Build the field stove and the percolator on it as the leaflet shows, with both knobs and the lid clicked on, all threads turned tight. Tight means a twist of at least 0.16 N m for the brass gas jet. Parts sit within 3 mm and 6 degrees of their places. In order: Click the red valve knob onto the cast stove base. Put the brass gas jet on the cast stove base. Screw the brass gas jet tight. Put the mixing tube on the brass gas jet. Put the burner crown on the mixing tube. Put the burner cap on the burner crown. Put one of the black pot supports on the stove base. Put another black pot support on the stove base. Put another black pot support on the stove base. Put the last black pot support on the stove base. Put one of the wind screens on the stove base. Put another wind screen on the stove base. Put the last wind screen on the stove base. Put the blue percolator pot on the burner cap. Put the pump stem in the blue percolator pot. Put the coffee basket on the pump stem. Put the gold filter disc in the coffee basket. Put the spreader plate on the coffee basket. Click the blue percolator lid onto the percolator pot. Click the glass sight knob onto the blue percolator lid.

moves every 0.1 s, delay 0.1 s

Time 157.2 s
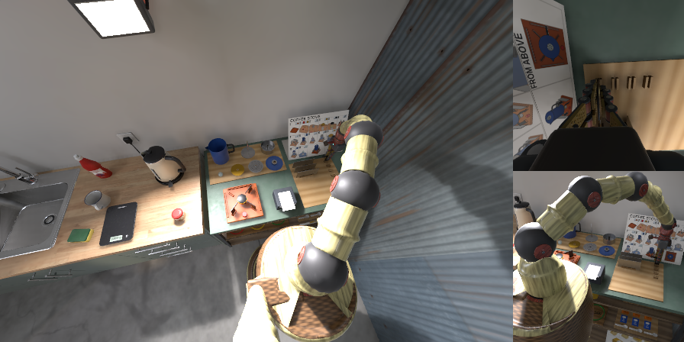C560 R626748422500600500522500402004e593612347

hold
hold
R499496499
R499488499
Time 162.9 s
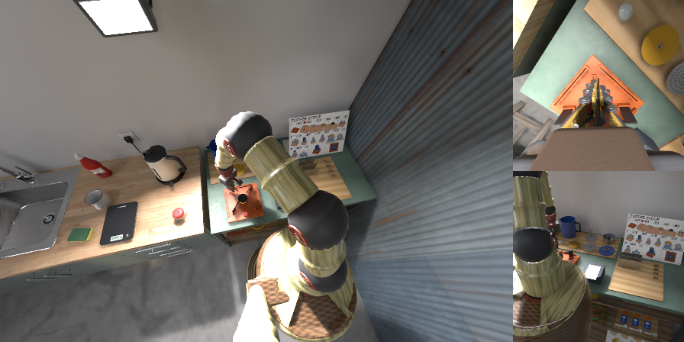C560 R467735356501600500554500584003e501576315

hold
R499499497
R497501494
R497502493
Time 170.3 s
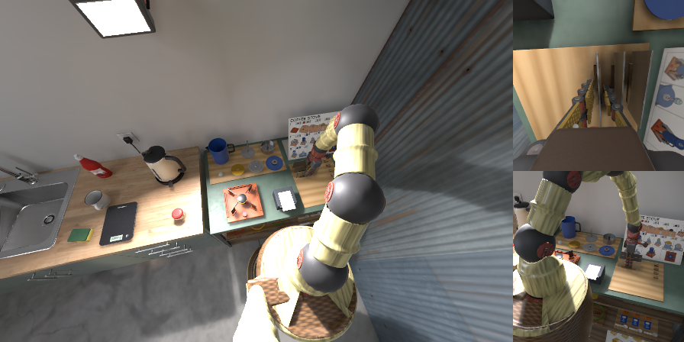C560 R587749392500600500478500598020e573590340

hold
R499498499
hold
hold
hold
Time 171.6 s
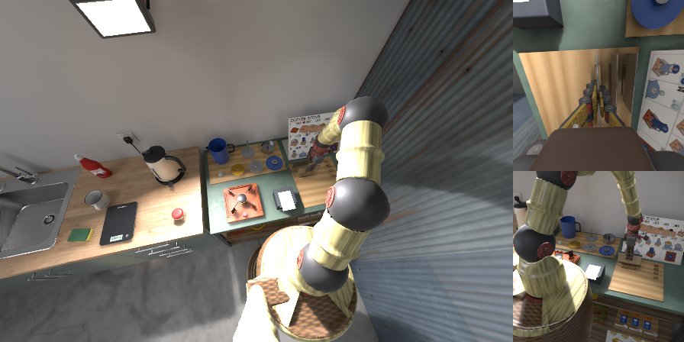C560 R585736391500600500478500598002e571580334

R452493491
R446495489
R445496487
R445497487
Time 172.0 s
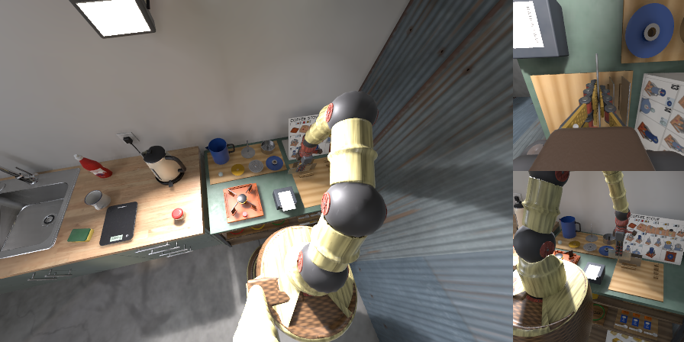C560 R567732388501600500478500598002e560575332

R446497488
R446496489
R445496489
R445497489
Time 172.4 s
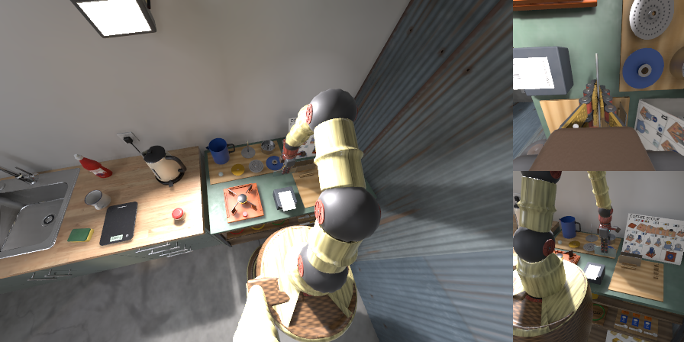C560 R544731383501600500478500597002e546572330

R446497488
R446497488
R446496489
R447496489
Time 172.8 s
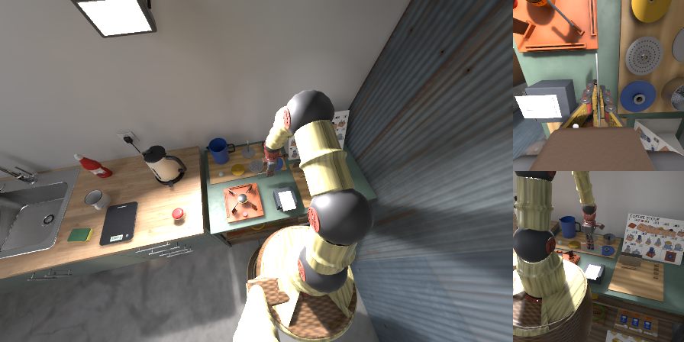C560 R520731378501600500478500597002e532571327

R447497489
R446497488
R447497489
R451497490500501501500
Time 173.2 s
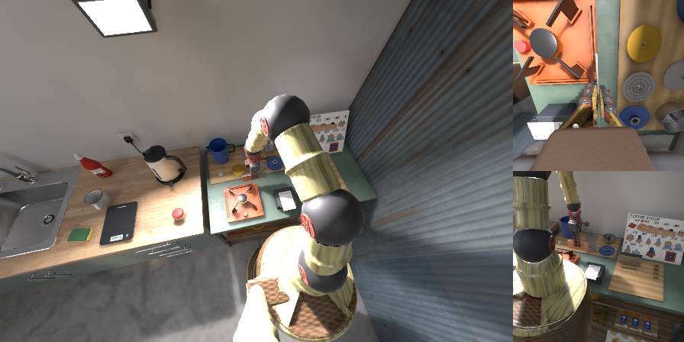C560 R497730373501600500478500597002e519572323

R457499491
R469505493
R482511496
R493515498
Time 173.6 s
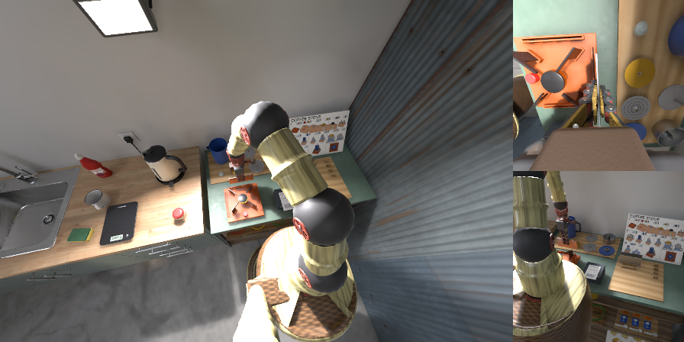C560 R479731370501600500479500598002e509574321

R499515500
R502509499
R502502498
hold
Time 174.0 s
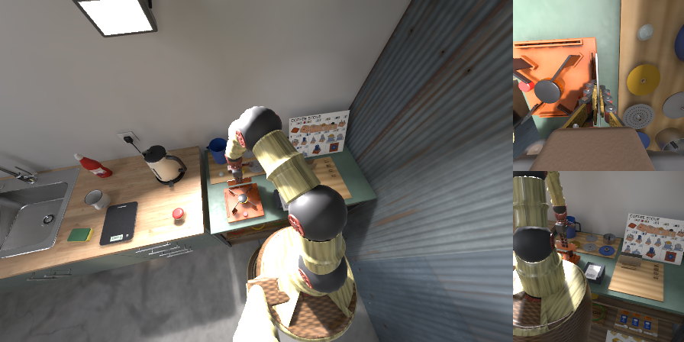C560 R477737369501600499479501598002e507579323

hold
hold
hold
R502498500
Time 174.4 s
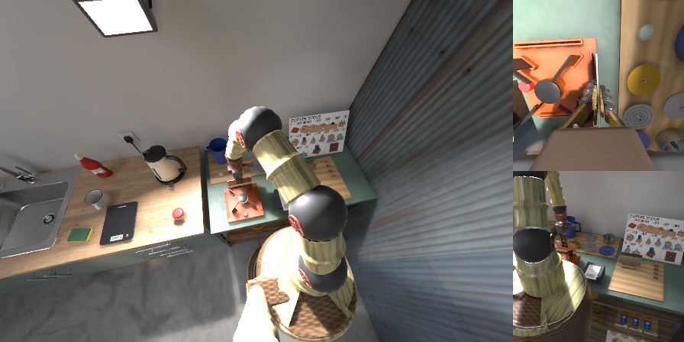C560 R477737369500600500479500598002e506579323

R503498500
hold
hold
hold
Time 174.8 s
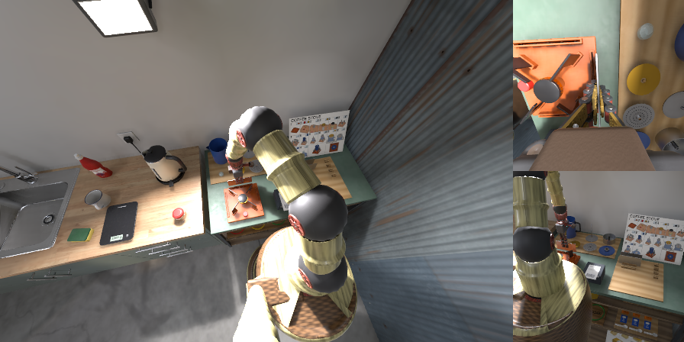C560 R477737369500600500479500598002e507579323

R501500493
R501503489
R501504491
R501503496500500500500
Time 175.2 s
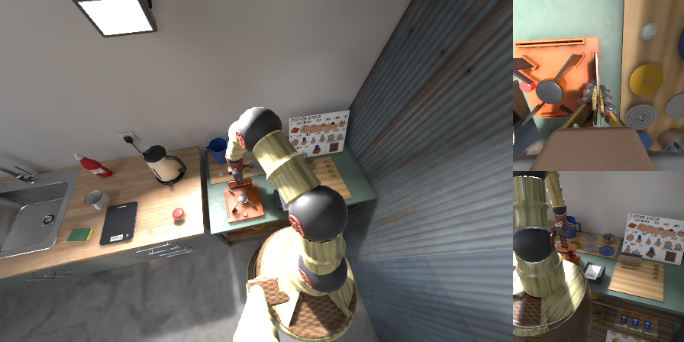C560 R477738367501600500479500598002e506579322

R501504499
R501504500
hold
R502500499
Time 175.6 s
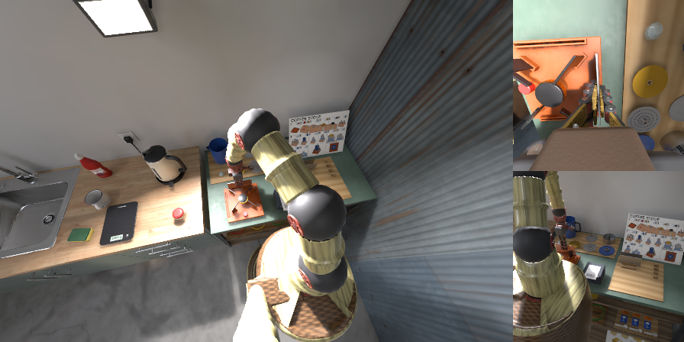C560 R477740367501600499479501598002e505581323

R502499499500500500500
hold
hold
R502501499
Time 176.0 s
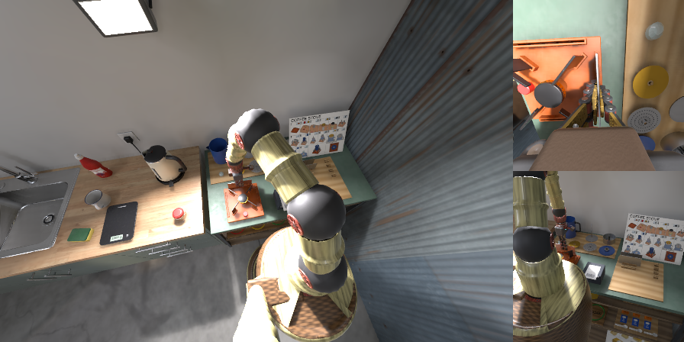C560 R477741367501600499478501598002e506581324

R501503499
R501504499
R501503499500500500510
R502501499500500500507
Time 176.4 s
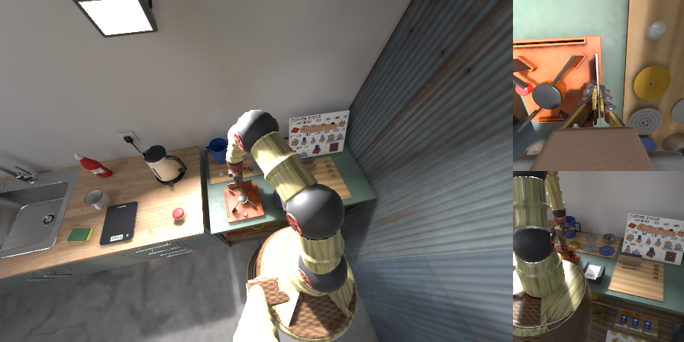C560 R477743366501600499478501598002e505582324

hold
hold
hold
hold
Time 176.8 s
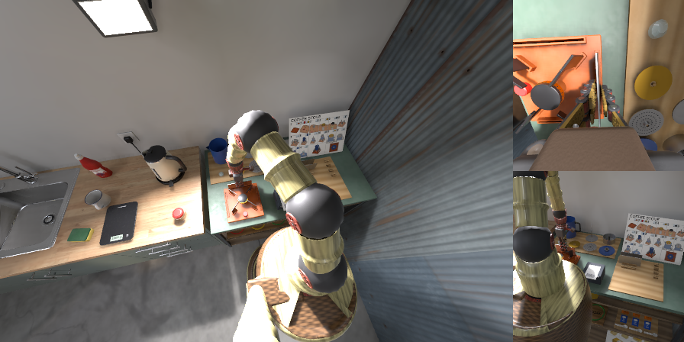C560 R477744366501600499478501598013e505583324

R501496499
R501488499
R501478499
R501467499
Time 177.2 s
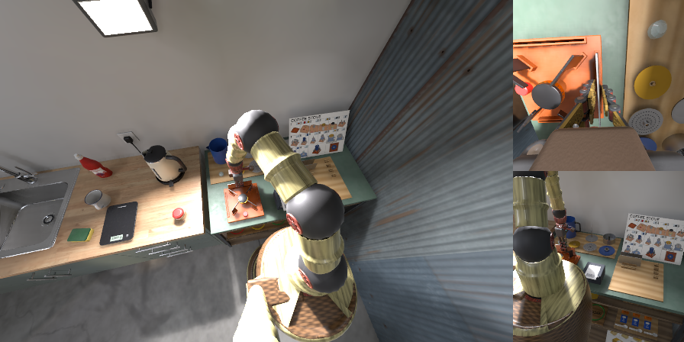C560 R478741366501600499478501598013e506579322

R503460500500500500507
R510462503
R520469506
R535480510
